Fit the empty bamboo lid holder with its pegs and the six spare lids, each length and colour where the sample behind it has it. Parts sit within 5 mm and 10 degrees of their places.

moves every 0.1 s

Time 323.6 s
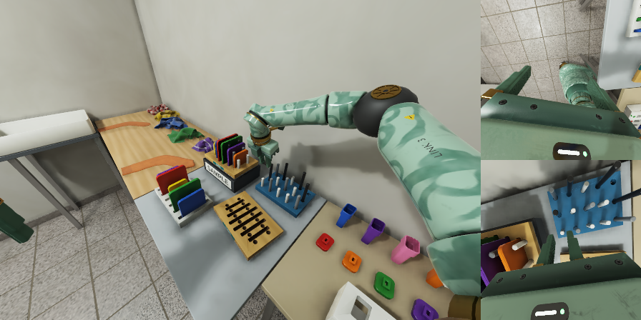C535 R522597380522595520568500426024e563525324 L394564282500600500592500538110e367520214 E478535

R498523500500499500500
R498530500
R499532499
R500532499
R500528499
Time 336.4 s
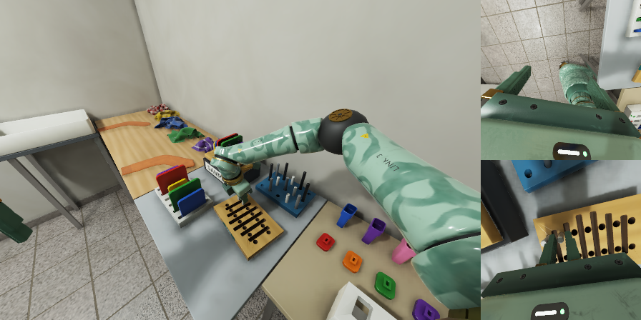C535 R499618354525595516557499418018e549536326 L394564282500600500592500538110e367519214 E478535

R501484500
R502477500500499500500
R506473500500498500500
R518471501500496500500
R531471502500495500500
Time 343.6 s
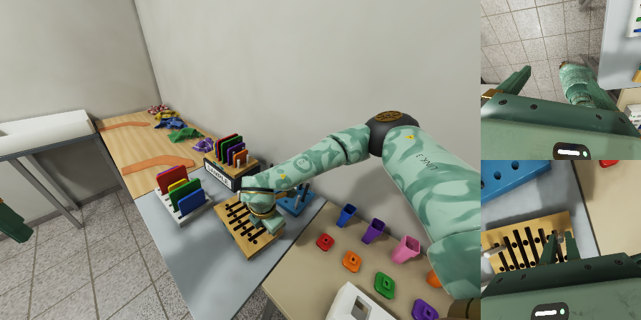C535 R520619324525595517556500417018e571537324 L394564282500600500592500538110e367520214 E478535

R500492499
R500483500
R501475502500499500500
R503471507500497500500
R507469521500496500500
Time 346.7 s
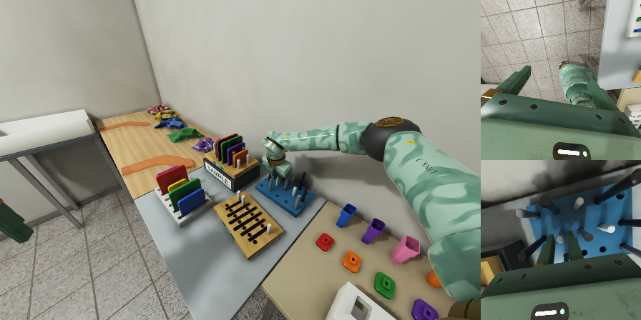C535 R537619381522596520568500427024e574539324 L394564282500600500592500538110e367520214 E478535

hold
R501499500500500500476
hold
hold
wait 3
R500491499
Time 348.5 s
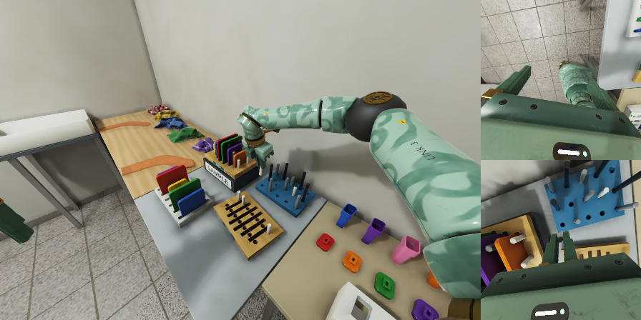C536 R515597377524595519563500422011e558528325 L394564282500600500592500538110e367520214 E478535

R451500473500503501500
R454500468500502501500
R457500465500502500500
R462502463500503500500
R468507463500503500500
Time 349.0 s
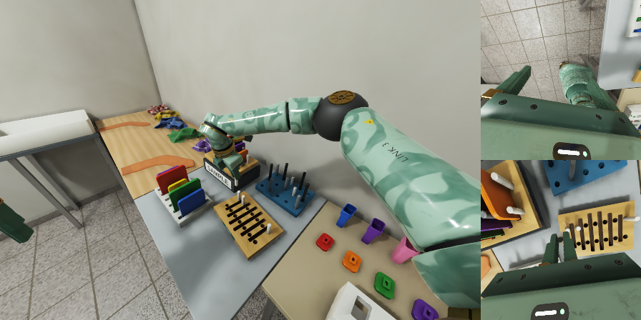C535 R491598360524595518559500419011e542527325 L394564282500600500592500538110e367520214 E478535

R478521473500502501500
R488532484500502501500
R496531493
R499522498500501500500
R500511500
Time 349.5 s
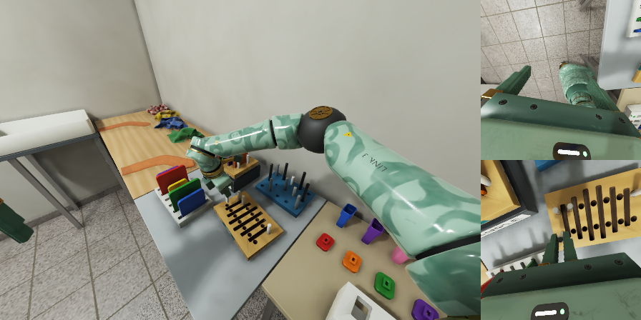C536 R484610352525595517556500417011e536535325 L394564282500600500592500538110e367520214 E478535

hold
hold
hold
R499503499499500500500
R498508498
R499511498
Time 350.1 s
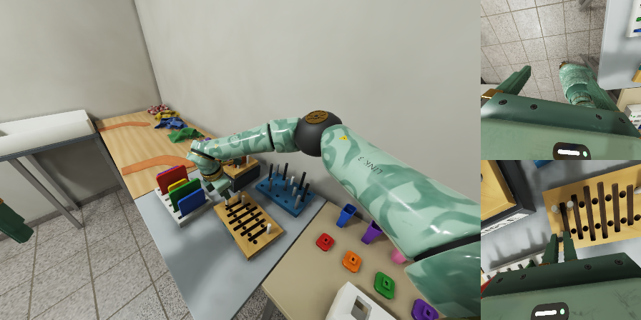C535 R484613352525596516556499417011e536537325 L394564282500600500592500538110e367520214 E478535

R500511499
R500511499
R501513499
R501514499
R501514500
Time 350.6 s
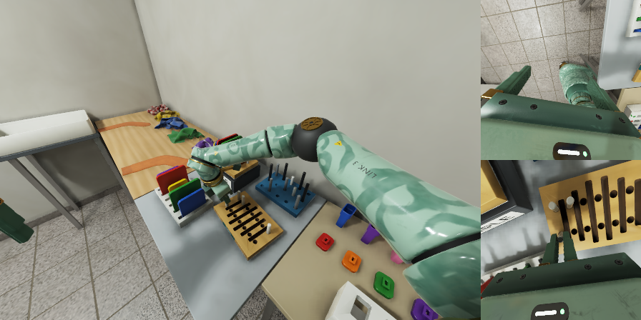C535 R483618352525595517556500417011e535540325 L394564282500600500592500538110e367520215 E478535

R501510500
hold
hold
R501504500
R501500500499500500510
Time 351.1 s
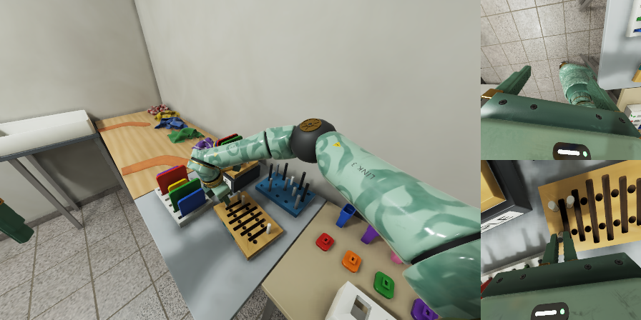C535 R483619352525595517556500417011e534540325 L394564282500600500592500538110e367520215 E478535

R501499500499500500507
R501498500
hold
hold
hold
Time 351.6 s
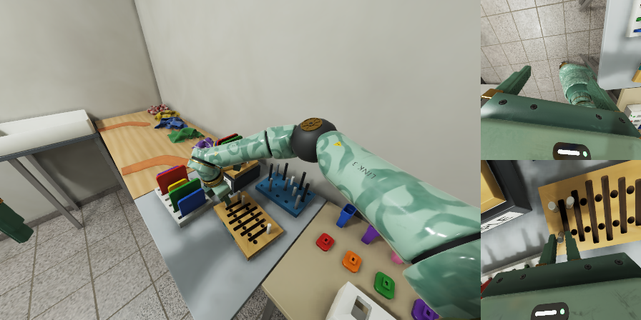C535 R484618352525595516556499417018e535540325 L394564282500600500592500538110e367520214 E478535

R500492500
R501483500
R502475500500499500500
R507472501500498500500
R520471504500497500500
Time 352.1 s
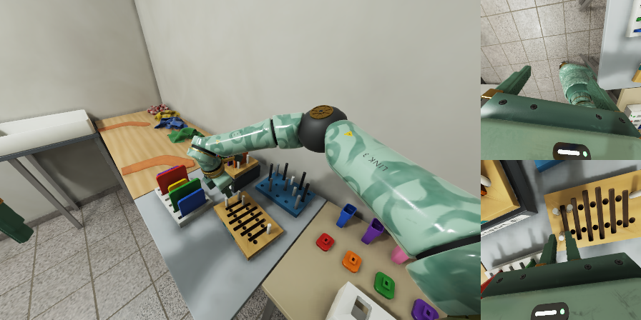C535 R486608353524596517558500418018e537534325 L394564282500600500592500538110e367520214 E478535

R535472507500496500500
R546478509500496500500
R551485510500497500506
R553492510500498500500
R554496511500498499500
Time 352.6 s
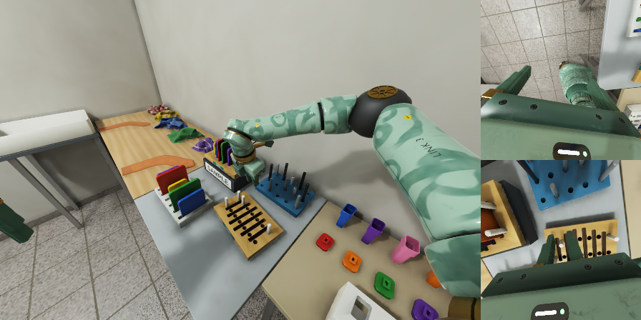C535 R508599357523596519562500422024e560525324 L394564282500600500592500538110e367520214 E478535

R554498511500498499500
R554499510500498500500
R553499510500497500500
R553499510500497499500
R551500510500498499500
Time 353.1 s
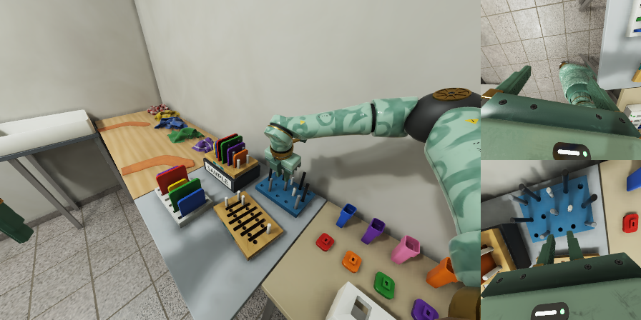C535 R539599363522596520566500425024e584525318 L394564282500600500592500538110e367520214 E478535

R546500510500498500500
R535500507500498500500
R523499504e516506493
R511499502e508505496
R504499500500500499500e502502499
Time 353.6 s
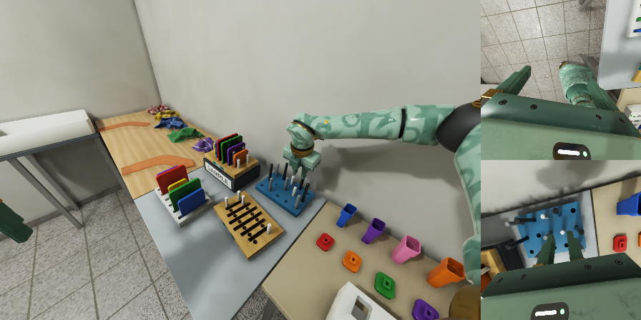C535 R552599366521596520568500427024e596527312 L394564282500600500592500538110e367519214 E478535

Re500500500
hold
R499501500
R499507500
R499516500
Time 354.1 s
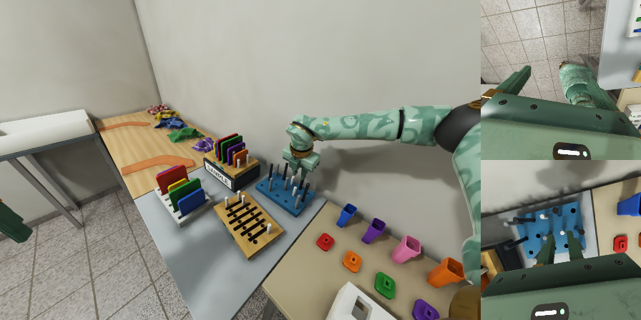C535 R552601366522596520568500427024e595528312 L394564282500600500592500538110e367519214 E478535

R500526500
R500532499
R501531499
R500526499
R500520499
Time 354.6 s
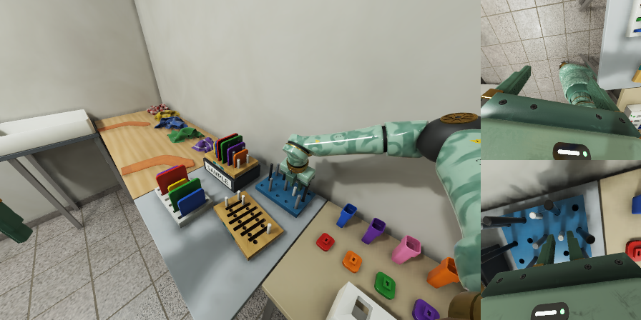C535 R552616366522596520568500427024e593534315 L394564282500600500592500538110e367519214 E478535

R500514499
R500508499
hold
hold
R500499500500500500476
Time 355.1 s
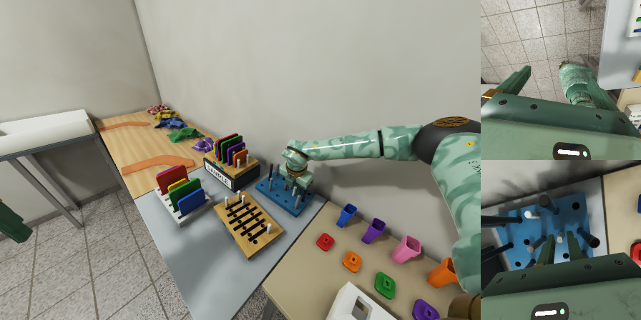C535 R552619366522595520568500427024e593536315 L394564282500600500592500538110e367519214 E478535

hold
hold
hold
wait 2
R500491500
R500482499
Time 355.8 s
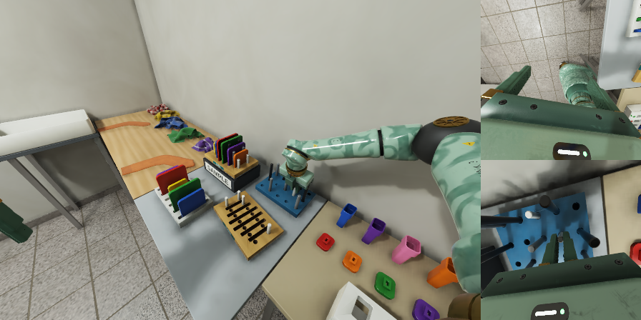C536 R552618366522595520568500427011e593536315 L394564282500600500592500538110e367519214 E478535

R496474496500501500500
R491471492500502500500
R477475482500503500500
R464482473500503500500
R456490468500503500500
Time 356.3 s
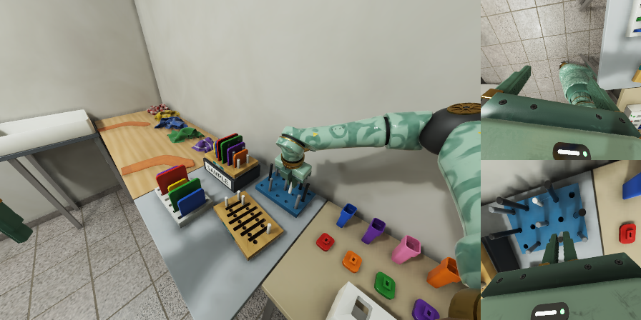C535 R543605359522595520566500424011e591530316 L394564282500600500592500538110e367519214 E478535

R453496467499503500500
R451500471499503500500
R449500477499503500500
R446500485500503501500
R444500491500503501500
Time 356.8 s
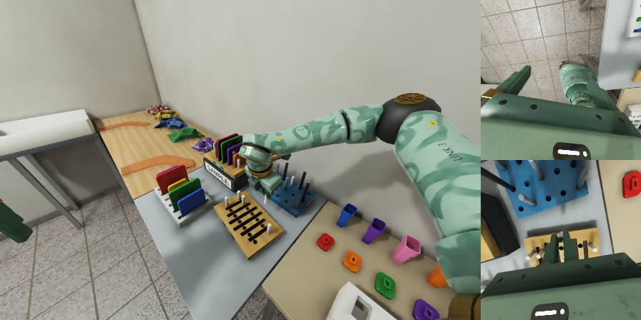C535 R517604346524595518561499421011e570528323 L394564282500600500592500538110e367519214 E478535

R443501497500502501500
R445502500500502500500
R452506502500502500500
R462509502501502501500
R478514502501502501500
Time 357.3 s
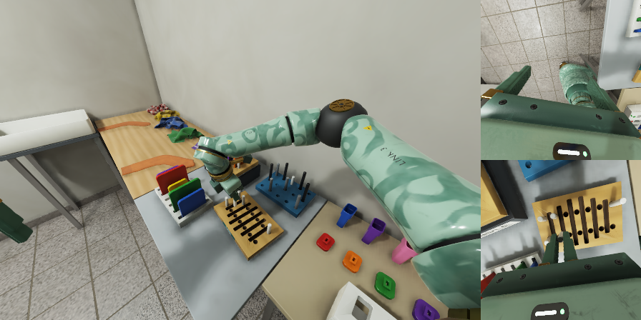C535 R490607345525595517557499418011e544532325 L394564282500600500592500538110e367519214 E478535

R492515501
R500510501
hold
R501500500
hold
hold
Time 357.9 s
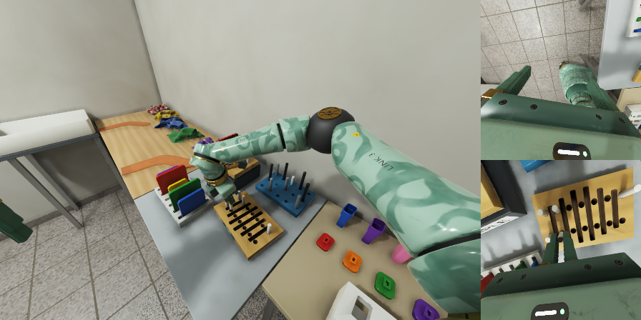C535 R488611346525595517557500418011e541535326 L394564282500600500592500538110e367519214 E478535

R500504500
R500508499499500500500
R500511499
R500511500
R500511500
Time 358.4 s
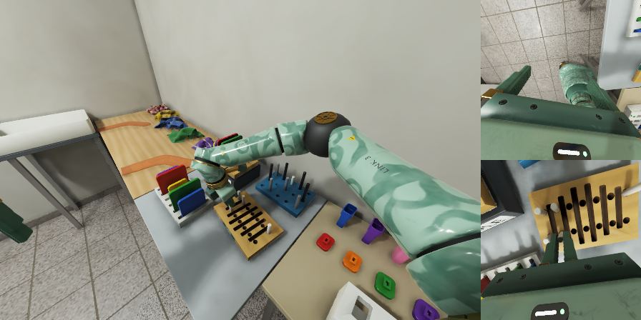C535 R488615346525595516557499418011e541537326 L394564282500600500592500538110e367519214 E478535

R501512499
R501514499
R501514499
R501511500
hold
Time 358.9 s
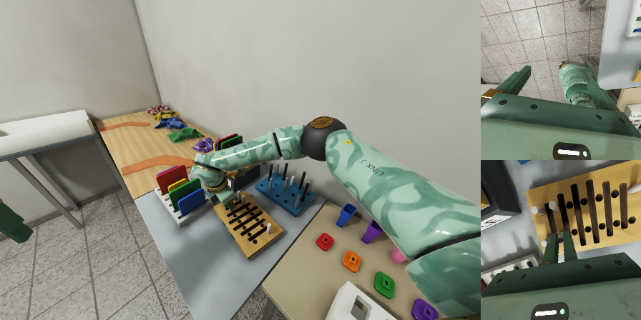C535 R487618346525595517556500417011e540540326 L394564282500600500592500538110e367520215 E478535

hold
hold
R501504500
R501500500499500500510
R501499500499500500507
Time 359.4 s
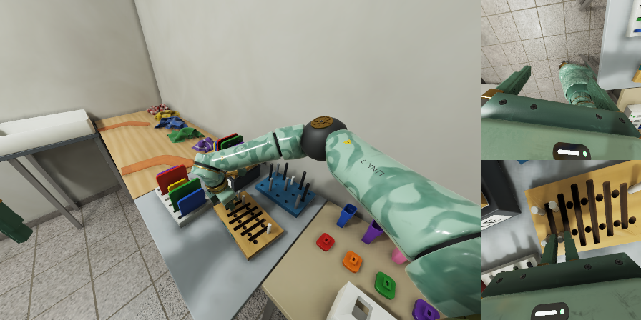C536 R488618346525595516556499417020e540539326 L394564282500600500592500538110e367519214 E478535

hold
hold
hold
hold
R500491499
R501482500
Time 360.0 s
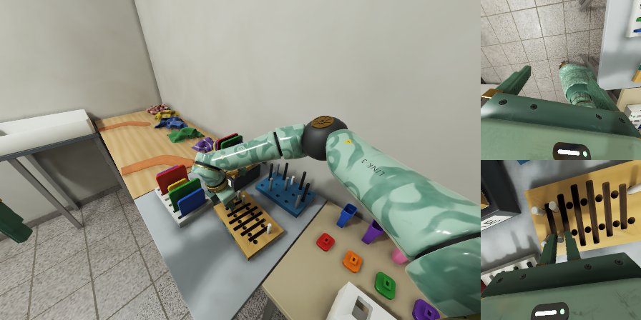C536 R488617346525595516556499417018e540539326 L394564282500600500592500538110e367519214 E478535

R503473501500499500500
R509469504500498500500
R522468512501497500500
R536472519500496500500
R545479524500496500500
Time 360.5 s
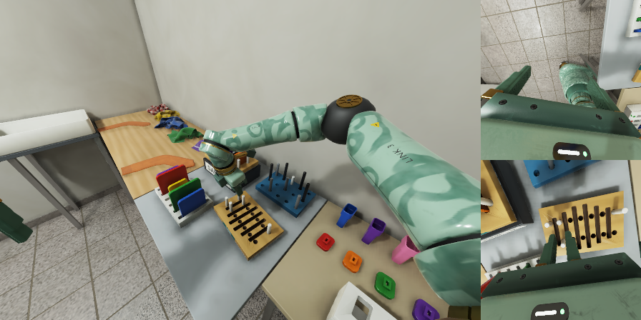C535 R496602351524595517560500420018e550528325 L394564282500600500592500538110e367519214 E478535

R550487527500497500506
R551493528500498500500
R551497527500498500500
R551498527500498499500
R551499527501498499500
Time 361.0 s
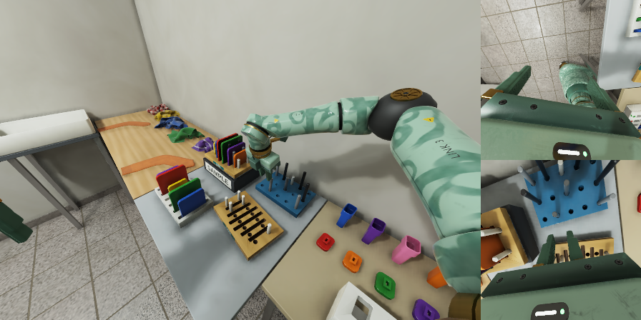C535 R523599365523596518564499423024e572526323 L394564282500600500592500538110e367519214 E478535

R551499527501497500500
R551500527500497500500
R549500526500498500500
R544499524501498499500
R534499518501498499500
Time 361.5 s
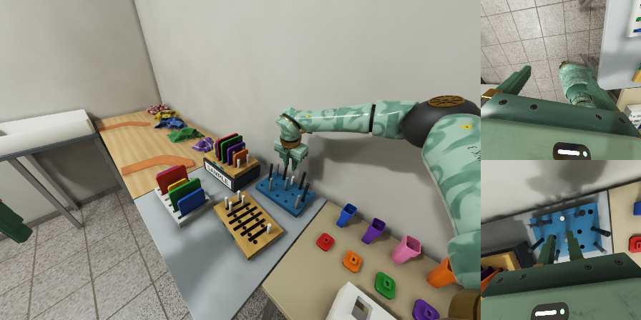C535 R549599379521596520567500426024e585528318 L394564282500600500592500538110e367519214 E478535

R523499511
R512500505
hold
R500499500
hold
R499500500
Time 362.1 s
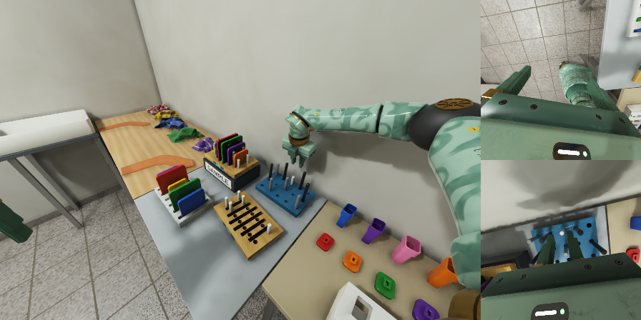C535 R555599382522596520568500427024e588529317 L394564282500600500592500538110e367519214 E478535

R498507500
R498516500
R499524500
R499528500
R500529499
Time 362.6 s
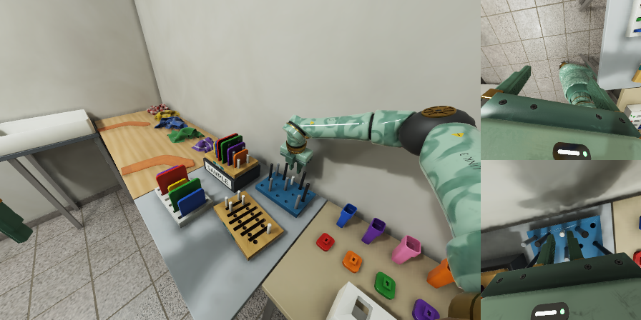C535 R554606382522595520568500427024e586533319 L394564282500600500592500538110e367519214 E478535

R500527499
R500522499
R500517500
R500509500
R500503499
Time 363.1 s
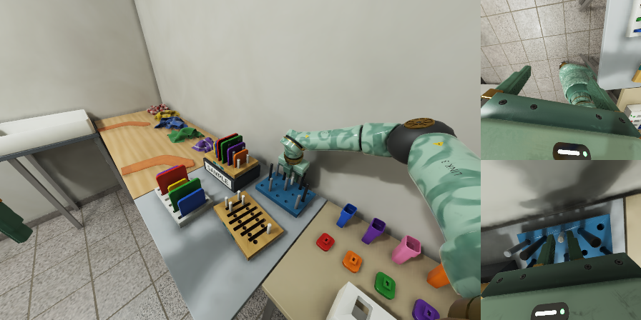C535 R554619383522595520568500427024e584539320 L394564282500600500592500538110e367519214 E478535

hold
R501499499500500500476
hold
hold
hold
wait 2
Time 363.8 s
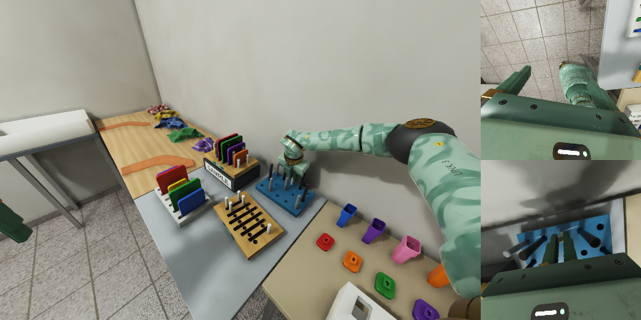C535 R554619382522595520568500427011e585539320 L394564282500600500592500538110e367519214 E478535

R500491500
R500482500
R500472498
R499466495500501500500
R496459487500502500500
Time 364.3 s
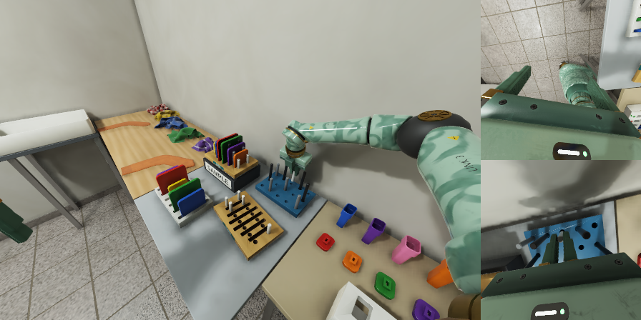C535 R554608382522595520568500426011e587534318 L394564282500600500592500538110e367519214 E478535

R492456476500502500500
R489464463500503500500
R486476452499503500500
R483489447499503500500
R480496445
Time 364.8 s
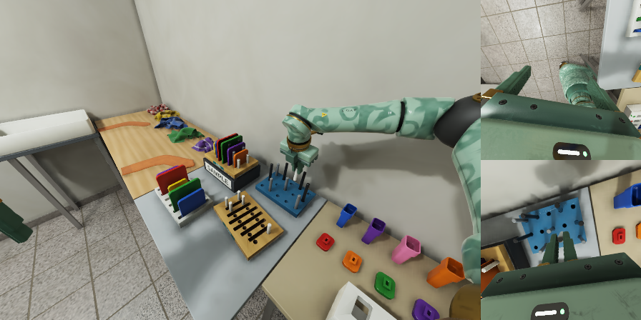C535 R547593362523595520564501423011e594525312 L394564282500600500592500538110e367519214 E478535

R476500447499502500500
R472500448499502500500
R467500451499503500500
R463500454
R459501457499502500500
